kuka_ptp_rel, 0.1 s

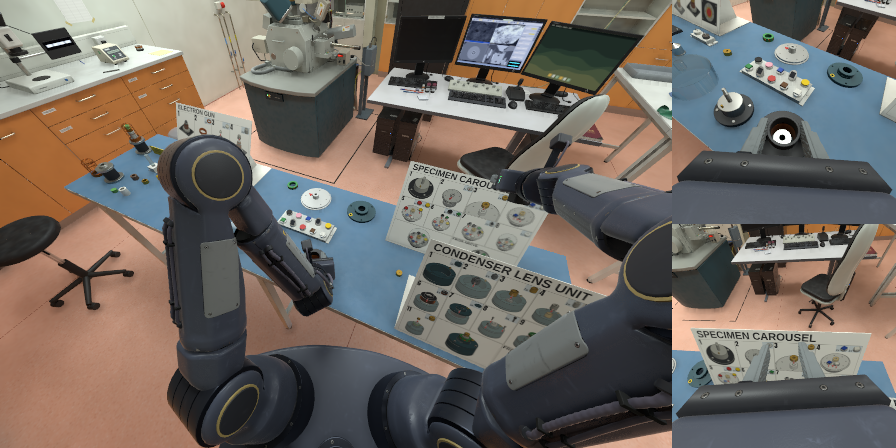R joints -50 18 -77 104 51 15 121, 564 -381 331, 81 -14 -57, -17 -99 0, 40. L joints -22 43 10 141 -125 67 -24, 414 116 113, 78 17 -60, 21 -98 0, 45. Torso joints 568. Base. Camera 49 7 726, 63 7 -77, 11 -99 0

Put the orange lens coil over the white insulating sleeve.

L: PTP_REL {A1 0.12, A2 0.69, A3 -0.18, A4 -0.12, A5 -0.52, A6 0.30, A7 0.49}
L: GRIP(35.3)
